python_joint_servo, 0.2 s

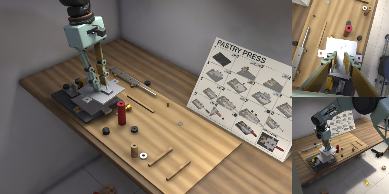R joints -5 55 74 -18 52 98, 990 -3 133, 3 -24 -97, -99 -13 0, 27. Torso joints 153. Base. Camera 382 -864 844, 56 57 -60, 71 -70 0
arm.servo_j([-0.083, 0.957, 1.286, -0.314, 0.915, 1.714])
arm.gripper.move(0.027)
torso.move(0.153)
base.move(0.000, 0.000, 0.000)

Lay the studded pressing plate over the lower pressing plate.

arm.servo_j([-0.125, 0.986, 1.290, -0.325, 0.924, 1.878])
arm.gripper.move(0.000)
